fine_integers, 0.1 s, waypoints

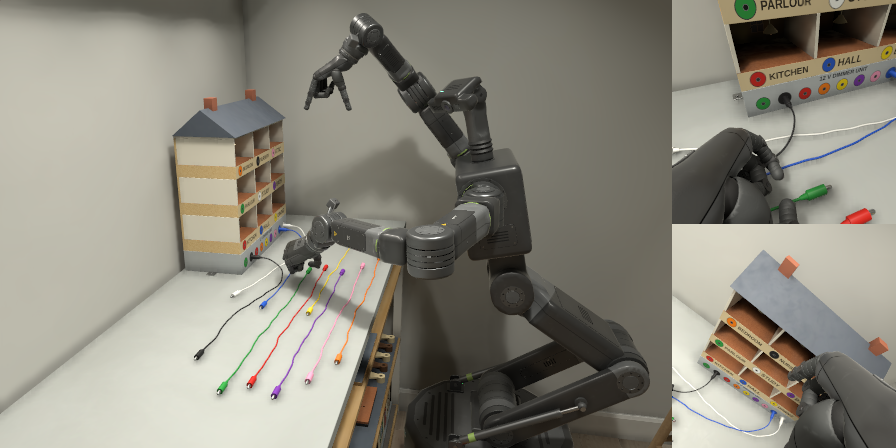R 498 83 447, 0 0 -100, 100 0 0, 72, tips 15 -12 123, 15 106 124, 6 44 74, -10 40 66, -21 39 60. L 531 232 32, -3 -53 -84, -100 5 0, 10, tips 17 -29 107, 18 -65 108, 6 -43 74, -10 -40 66, -22 -39 59. Base. Camera 156 1629 602, 19 -94 -30, -98 -20 -1
49753,8312,44743,-22218,-22208,38,7193,1510,-1228,12299,1534,10554,12376,598,4375,7439,-973,4016,6624,-2144,3919,5986,53145,23206,3184,18505,-19410,5353,1016,1711,-2905,10658,1753,-6525,10756,634,-4318,7436,-984,-4020,6602,-2170,-3932,5946,0,0,0

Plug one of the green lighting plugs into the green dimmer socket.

49748,8356,44732,-22217,-22209,16,7182,1492,-1200,12307,1636,10563,12423,591,4366,7488,-976,4040,6627,-2096,3937,6036,53143,21514,2257,18543,-19310,5300,1025,1800,-2848,10637,1749,-6499,10753,632,-4329,7457,-991,-4052,6491,-2154,-3933,5957,2,-1,1
